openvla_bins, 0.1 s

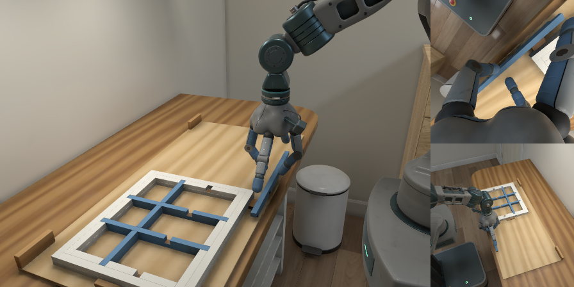R 136 54 862, 3 90 42, -92 -14 37, 24, tips 0 -21 158, 124 0 138, 0 22 157, -124 0 138. Camera 481, -3 -90 -43

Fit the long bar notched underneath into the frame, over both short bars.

128 133 130 128 128 128 38 128 128 128 128 128 128 128 128 128 128 128 128
